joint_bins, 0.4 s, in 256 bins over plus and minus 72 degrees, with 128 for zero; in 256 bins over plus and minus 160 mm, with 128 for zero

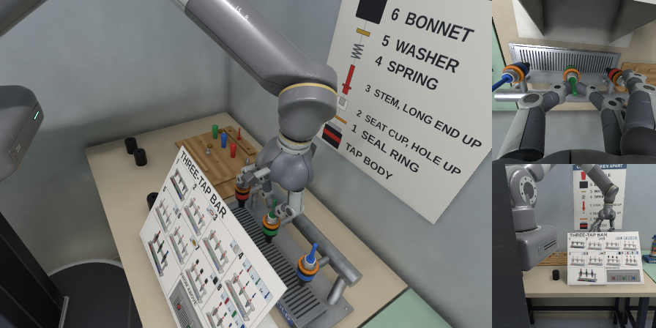R joints 2 51 -27 79 -131 -71 53, 668 -188 224, -3 9 -100, -34 93 10, 3, tips 0 -15 176, 30 94 177, 0 11 178, -30 95 176. Torso joints 887. Camera 473 -584 703, 22 73 -65, 97 -24 6

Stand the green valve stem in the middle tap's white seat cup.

128 128 128 128 128 128 128 13 128 119 131 128 128 128 128 141 133 128 128 128 128
